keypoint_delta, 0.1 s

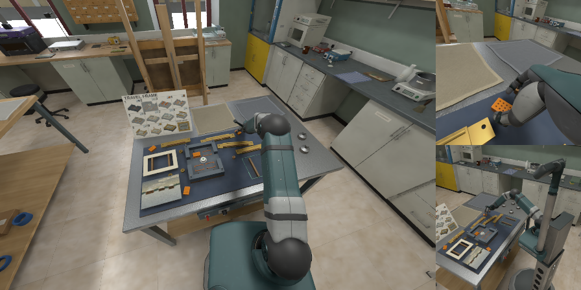R 153 730 779, -43 85 31, 59 0 81, 29, tips 15 17 124, 15 77 126, 6 44 74. Base. Head 1 49. Camera 779, 0 76 65, 100 0 0

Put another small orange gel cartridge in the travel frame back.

R500503500503500503497500496t500500500i500500500m500500500 B500500500
